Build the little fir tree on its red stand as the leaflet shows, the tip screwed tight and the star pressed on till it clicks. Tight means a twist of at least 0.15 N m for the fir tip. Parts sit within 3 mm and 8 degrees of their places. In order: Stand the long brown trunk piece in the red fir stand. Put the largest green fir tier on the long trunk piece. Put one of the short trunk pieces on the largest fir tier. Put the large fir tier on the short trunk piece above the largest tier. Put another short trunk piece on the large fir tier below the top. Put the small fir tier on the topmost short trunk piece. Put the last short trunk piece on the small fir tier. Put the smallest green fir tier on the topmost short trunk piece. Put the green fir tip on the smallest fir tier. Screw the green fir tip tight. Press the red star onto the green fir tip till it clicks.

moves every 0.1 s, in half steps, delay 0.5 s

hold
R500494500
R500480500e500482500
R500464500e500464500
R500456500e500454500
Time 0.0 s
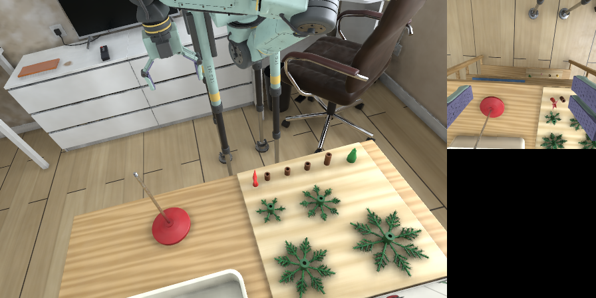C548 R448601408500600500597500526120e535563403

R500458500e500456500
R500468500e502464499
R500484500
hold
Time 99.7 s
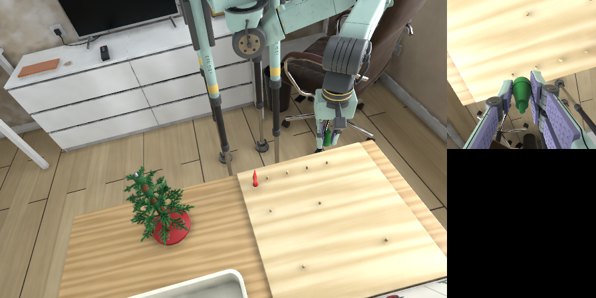C548 R541636375500600500400500504024e584575452

R410462470500462500500e457490420
R410462470498462501500e453486426
R407462469498460501500e447488424
R410464470500460500500e443488428
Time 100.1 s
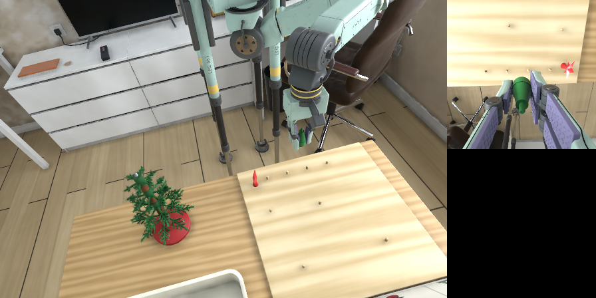C548 R519625368500600500404500472024e578572436

R405464470501460502500e435486431
R407466469500462500500e433494431
R407466469498462501500e429490437
R407468469498462501500e423478448
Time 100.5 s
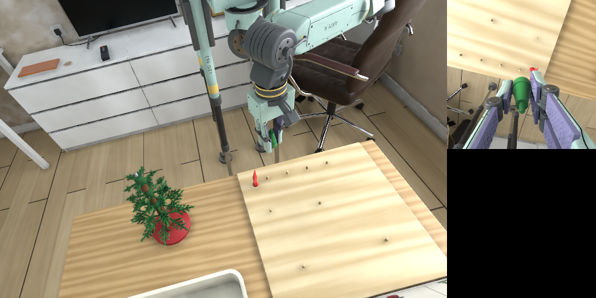C548 R503618363500600500414500450024e568569420

R405468470498460501500e419484450
R403466470498460501500e413496445
R404470468500460500500e410492455
R404472468500460500500e406480467
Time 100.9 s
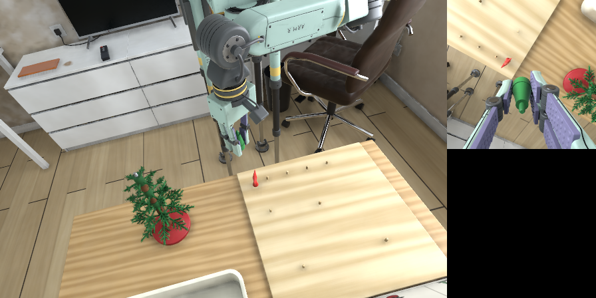C548 R481610355500600501434501425024e554567405

R404472468498460501500e402478473
R404476468498462501500
R407486469498464501500
R417502474498466501500
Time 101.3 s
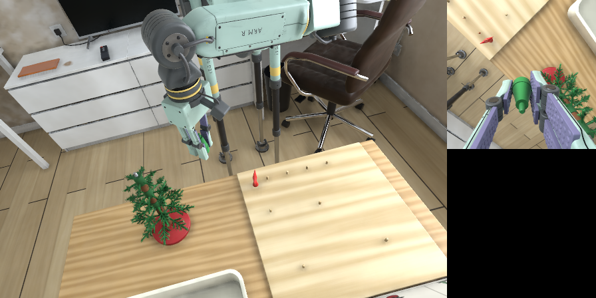C548 R464604350500600500454500411024e535564395

R432514479496472501500
R455520483498480501500
R477520490498488501500
R492514497
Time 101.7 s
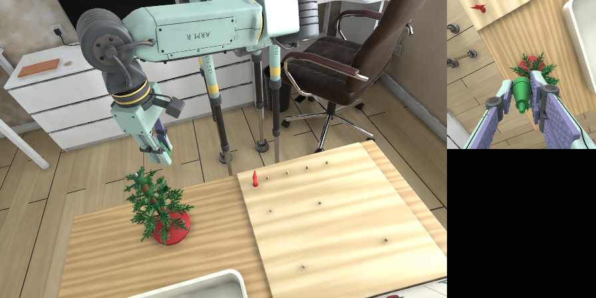C548 R443598343500600501481501402024e514561390

R498506501500498500500
R500500500
hold
hold
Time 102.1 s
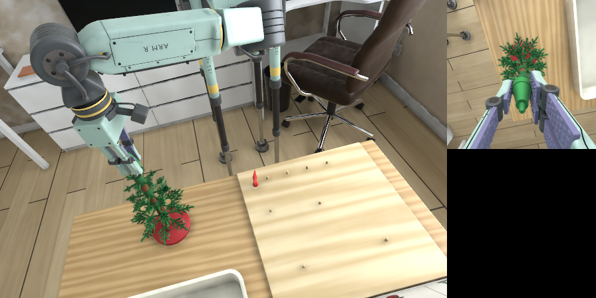C548 R431601339500600500500500400024e503562388

R500508500
R500514500
R500518500
R500518500
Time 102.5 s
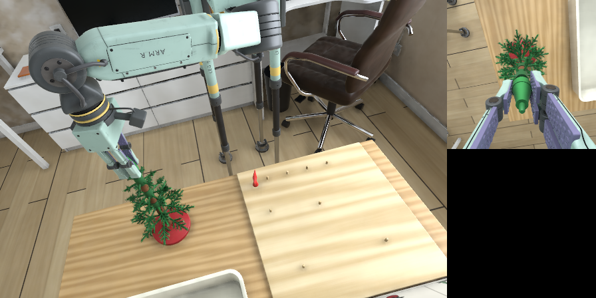C548 R430602339500600500501500400024e503562388

hold
hold
hold
R500504500500546500500
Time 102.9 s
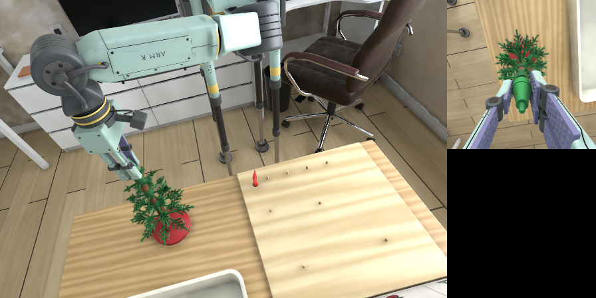C548 R430604339500600500501500400024e504563387

R500504500500592500500
R499504498500612500500
R499504498500616500500
R499504498500618500500
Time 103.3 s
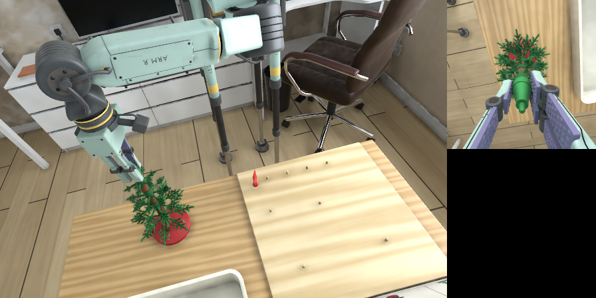C548 R430606339500600500501500400024e504564387

R499504498500618500500
R499504498500616500500
R499504498500618500500
R499504498500618500500
